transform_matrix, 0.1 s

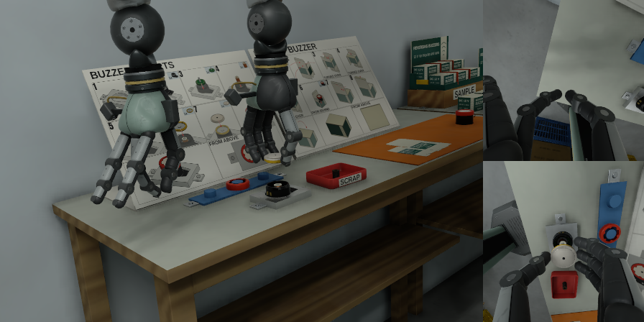R 442 -7 90, 4 0 -100, 96 -28 4, 39, tips 0 -29 145, 23 25 147, 0 28 147, -23 25 146. L 503 229 95, -1 0 -100, -1 -100 0, 4, tips 0 12 145, 23 -101 130, 0 -10 147, -23 -101 131. Base. Camera -58 764 318, 58 -78 -25, -81 -58 -9
right matrix: 0.284 0.958 0.041 0.442 0.959 -0.284 -0.002 -0.007 0.009 0.040 -0.999 0.090; gripper: 0.039; thumb: 0.000 -0.029 0.145; index: 0.023 0.025 0.147; middle: 0.000 0.028 0.147; ring: -0.023 0.025 0.146
left matrix: 1.000 -0.005 -0.012 0.503 -0.005 -1.000 -0.003 0.229 -0.012 0.003 -1.000 0.095; gripper: 0.004; thumb: 0.000 0.012 0.145; index: 0.023 -0.101 0.130; middle: 0.000 -0.010 0.147; ring: -0.023 -0.101 0.131
base: 0.000 0.000 0.000

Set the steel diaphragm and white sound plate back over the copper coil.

right matrix: 0.283 0.958 0.041 0.442 0.959 -0.284 -0.002 -0.008 0.010 0.040 -0.999 0.086; gripper: 0.024; thumb: 0.000 -0.027 0.145; index: 0.023 0.025 0.146; middle: 0.000 0.024 0.146
left index: 0.023 -0.103 0.129; middle: 0.000 -0.009 0.147; ring: -0.023 -0.103 0.129
